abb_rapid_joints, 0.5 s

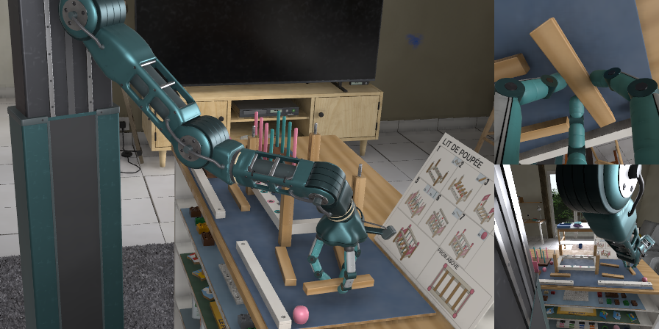R joints -30 43 49 39 -81 103, 513 329 48, 0 0 -100, 25 -97 0, 28, tips 0 -21 150, 22 13 152, -17 10 150. Torso joints 674. Base. Camera 1487 -546 795, -78 51 -36, 54 84 4
MoveAbsJ [-30.0,42.8,48.7,38.9,-81.1,103.1], vmax, fine, tool0;
g_MoveTo 27.8;
Set_thumb [0.0,-21.1,150.3];
Set_index [22.4,13.0,152.2];
Set_middle [-17.0,9.8,150.4];
Set_torso [674.1];
Set_base [0.0,0.0,0.0];

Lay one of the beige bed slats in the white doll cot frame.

MoveAbsJ [-30.0,42.7,50.4,38.7,-82.4,104.2], vmax, fine, tool0;
g_MoveTo 13.3;
Set_thumb [0.0,-17.4,149.2];
Set_index [10.8,6.1,147.5];
Set_middle [-10.4,5.9,147.4];
Set_base [-0.1,0.0,0.0];
